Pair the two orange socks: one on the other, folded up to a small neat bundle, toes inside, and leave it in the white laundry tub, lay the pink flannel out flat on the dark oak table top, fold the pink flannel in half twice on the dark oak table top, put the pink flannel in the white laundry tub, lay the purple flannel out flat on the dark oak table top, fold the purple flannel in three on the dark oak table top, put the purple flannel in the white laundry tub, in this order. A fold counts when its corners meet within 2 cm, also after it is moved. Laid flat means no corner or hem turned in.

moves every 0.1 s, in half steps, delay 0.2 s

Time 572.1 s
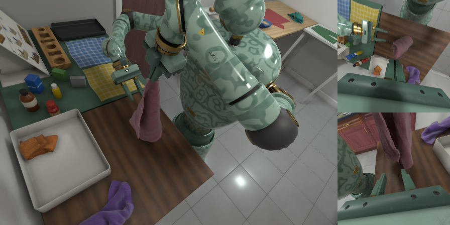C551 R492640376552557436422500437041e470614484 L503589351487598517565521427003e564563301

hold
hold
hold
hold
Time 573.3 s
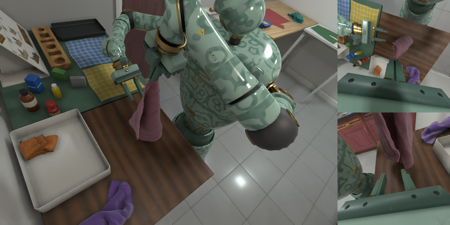C551 R492640376552557436422501437041e470614483 L503589351487598517565521427003e564563301

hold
R502498497502494501497
R502500492501488503500
R499500486501478503500
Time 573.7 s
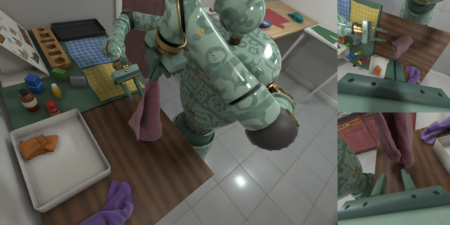C551 R492640376552558437423501436038e470615483 L503589352487598516565521427003e564563301

R500502481503470502500
R500500477502464501500
R501500475500462500500
R501500475498462499500
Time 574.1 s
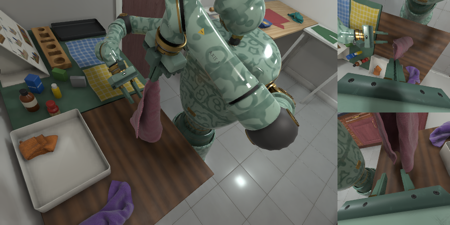C551 R492641372563560450438500422038e465618471 L503589351487598516565521427003e564563301

R503500476498464496500
R510502476498470496500
R521504477498478496500
R535508481499488497500
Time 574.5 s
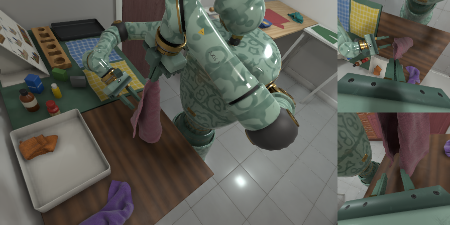C551 R493641366575558468460501408038e462619456 L503589351487598516565521427003e564563301

R542508483498496499500
R536506487
R524504491500500500500
R511502497
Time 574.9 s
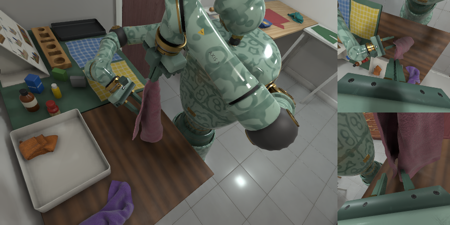C551 R501643362577557472466500406038e463622450 L503589351487598517565521427003e564563301

R504500500
hold
hold
hold
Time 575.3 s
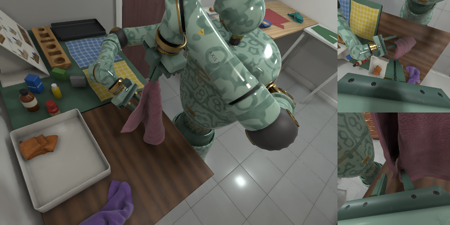C551 R502644362577557472466501406038e463622450 L503589351487598517565521427003e564563301

hold
hold
hold
hold
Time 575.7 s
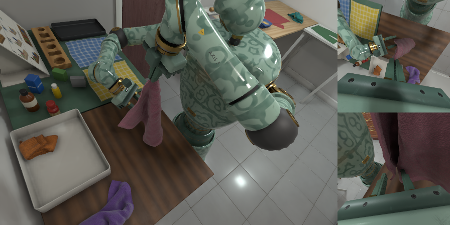C551 R502643362577557472466501406038e463622450 L503589351487598517565521427003e564563301

hold
hold
hold
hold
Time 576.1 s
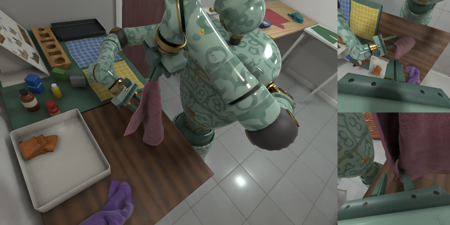C551 R502643362577557472466501406038e463622450 L503589351487598517565521427003e564563301

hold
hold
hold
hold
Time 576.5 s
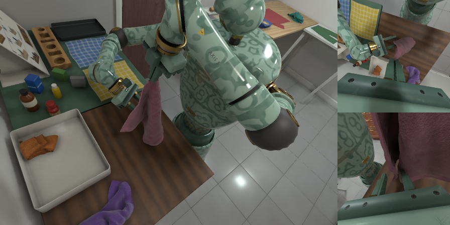C551 R502643362577557472466500406038e463622450 L503589351487598517565521427003e564563301

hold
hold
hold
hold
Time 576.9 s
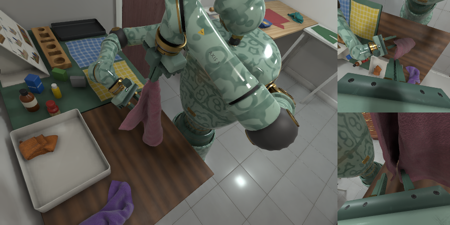C551 R502643362577557472466501406038e463622450 L503589351487598517565521427003e564563301

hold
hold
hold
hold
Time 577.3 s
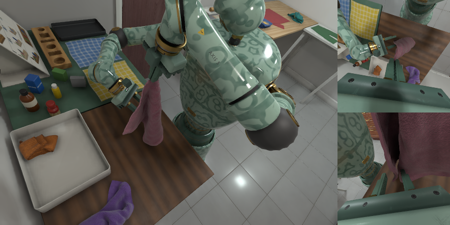C551 R502643362577557472466501406038e463622450 L503589351487598517565521427003e564563301

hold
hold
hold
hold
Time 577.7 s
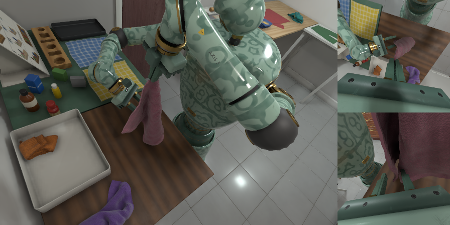C551 R502643362577557472466501406038e463622450 L503589351487598517565521427003e564563301

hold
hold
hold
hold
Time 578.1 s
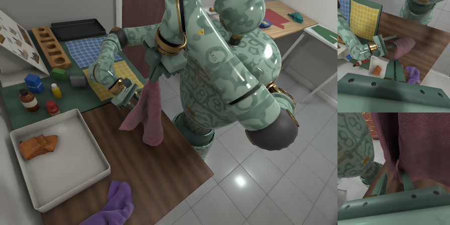C551 R502643362577557472466500406038e463622450 L503589351487598517565521427003e564563301

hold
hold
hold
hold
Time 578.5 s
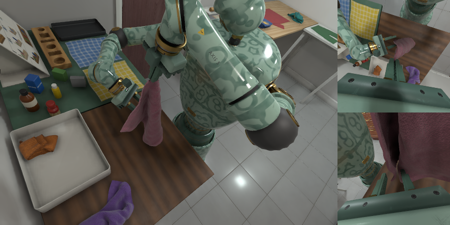C551 R502643362577557472466501406038e463622450 L503589351487598517565521427003e564563301

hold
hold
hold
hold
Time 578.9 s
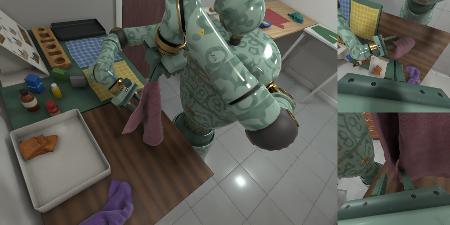C551 R502643362577557472466500406038e463622450 L503589351487598517565521427003e564563301

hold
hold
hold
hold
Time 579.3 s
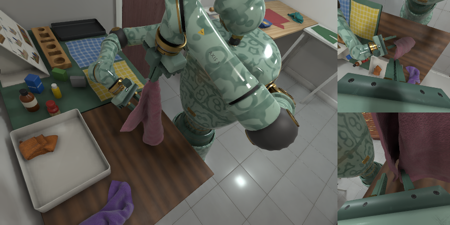C551 R502643362577557472466500406038e463622450 L503589351487598517565521427003e564563301

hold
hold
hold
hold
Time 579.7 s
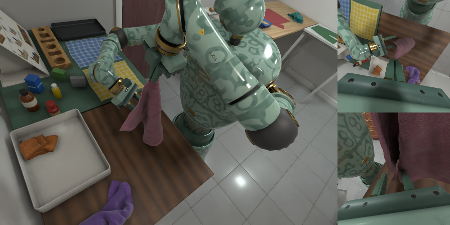C551 R502643362577557472466500406038e463622450 L503589351487598517565521427003e564563301

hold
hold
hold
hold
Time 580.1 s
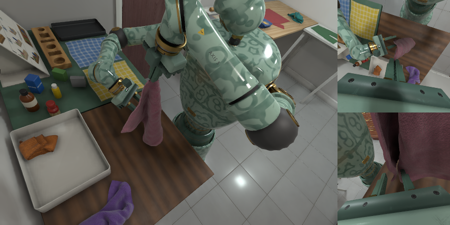C551 R502643362577557472466501406038e463622450 L503589351487598517565521427003e564563301

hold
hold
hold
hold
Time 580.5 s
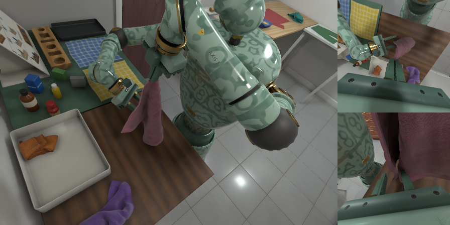C551 R502643362577557472466500406038e463622450 L503589351487598517565521427003e564563301

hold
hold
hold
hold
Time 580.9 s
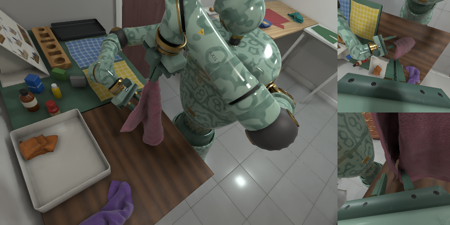C551 R502643362577557472466501406038e463622450 L503589351487598517565521427003e564563301

R502500501500500500462
hold
hold
hold
hold
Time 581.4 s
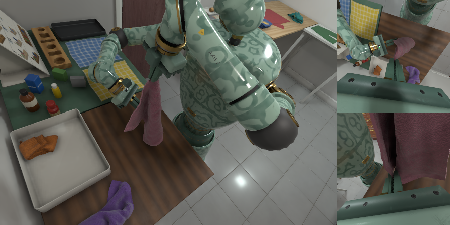C551 R502644362577557472466501406003e463622450 L503589351487598517565521427003e564563301

hold
hold
hold
hold
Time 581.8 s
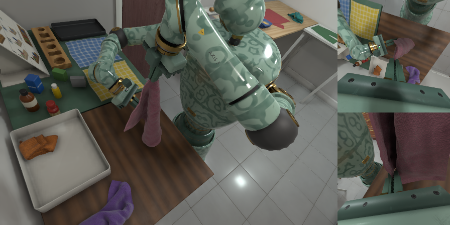C551 R502644362577557472466501406003e463622450 L503589351487598517565521427003e564563301

hold
hold
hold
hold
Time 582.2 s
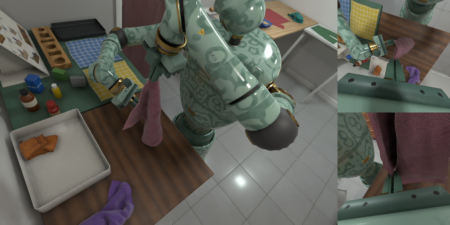C551 R502644362577557472466501406003e463622450 L503589351487598517565521427003e564563301

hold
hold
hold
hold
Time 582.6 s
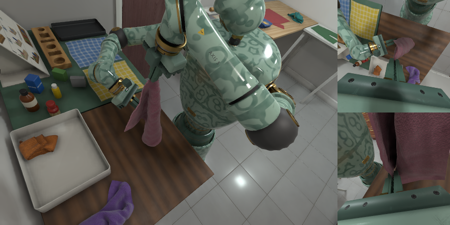C551 R502644362577557472466501406003e463622450 L503589351487598517565521427003e564563301

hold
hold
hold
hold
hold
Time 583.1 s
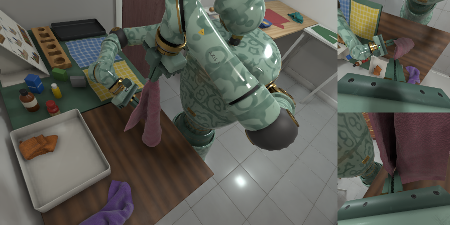C551 R502644362577557472466501406003e463622450 L503589351487598517565521427003e564563301

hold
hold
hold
R501492503504502505500 L508504498503490499500
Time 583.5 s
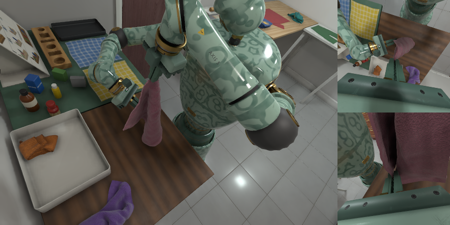C551 R502644362577557472466501406003e463622450 L503589351487598517565521427003e564563301

R502484508510504511500 L516510496504480498500
R502472515517506519500 L527518493506466494500
R503462523524510526500 L537524492508454491500
R502456527527514530500 L544528489510446492500
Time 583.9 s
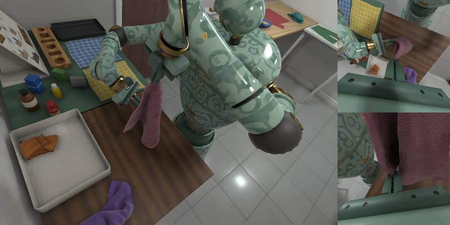C551 R502640363572564474463504407003e462618450 L506592351486598517575522438003e567563298

R503452530528516531500 L549530487511442490500
R506448534527516533500 L559534486512442488500
R505444538525516531500 L568538487512442488500
R508440542524518533500 L575538487513442489500
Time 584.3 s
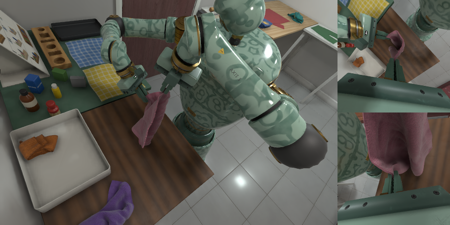C551 R503630370553583481450512414003e459605449 L517599348485597519595520476003e578563291

R508438545524518533500 L578538486512442488500
R510440546522518534500 L579540484512442488500
R513442545520518533500 L579538489513444487500
R525454548518518532500 L578532502512448484500
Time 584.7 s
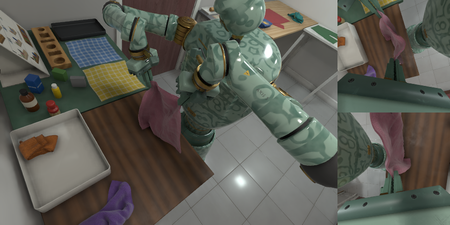C551 R505618379529595489436511424003e459590447 L533607345483596520597513520003e595564284

R538468550516518528500 L578524518509454482500
R546488551513514524500 L569520532507460481500
R550504546512510519500 L557518537507468481500
R528520524509508512500 L529524522506480485500
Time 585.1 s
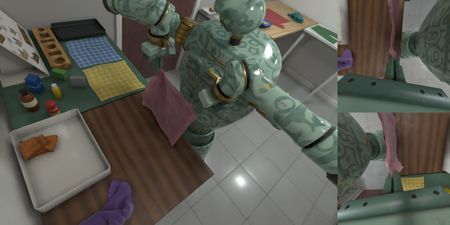C551 R512611390507600497425504434003e461578442 L549613348486597522584500554003e606563282

R499532502509504505500 L498532499504490493500
R464538474504502500500 L465534472504496505500
R441536455497500501500 L440532453505498515500
R426538444495500501500 L426534440507498520500e513556478
